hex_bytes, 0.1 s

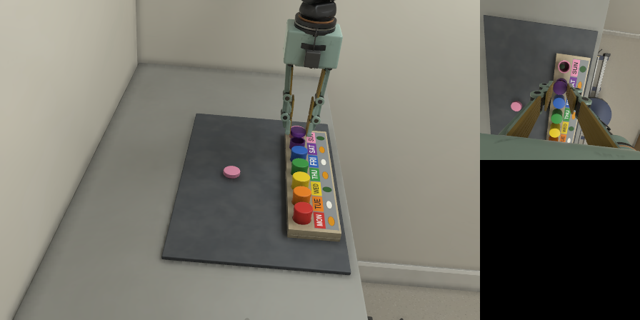R 186 667 1222, -2 100 0, 100 2 -5, 37. Base. Camera 766, 4 54 84, 100 -7 0

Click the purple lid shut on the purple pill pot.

80280A81D800800800DA2800800800
